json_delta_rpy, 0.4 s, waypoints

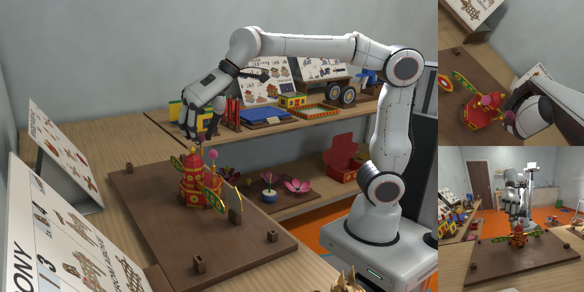R 523 -296 203, -2 -21 -98, 100 -6 -1, 18, tips 21 47 177, 33 84 178, 9 88 178, -14 61 80, -31 59 73. Base. Camera 985 511 542, -50 -78 -37, -84 54 0

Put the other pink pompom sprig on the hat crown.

{"arm": {"position": {"x": 0.0, "y": 0.0, "z": -10.0}, "grip": 0.02, "thumb": {"thumb_x": -0.2, "thumb_y": 12.8, "thumb_z": -3.8}, "index": {"index_x": -0.9, "index_y": -4.5, "index_z": -1.5}, "middle": {"middle_x": -0.8, "middle_y": -8.1, "middle_z": -3.1}, "ring": {"ring_x": -0.2, "ring_y": 0.4, "ring_z": -0.3}, "little": {"little_x": 0.8, "little_y": -0.6, "little_z": 1.0}}, "base": {"forward": 0.1, "left": 0.0, "turn_left": 0.0}}
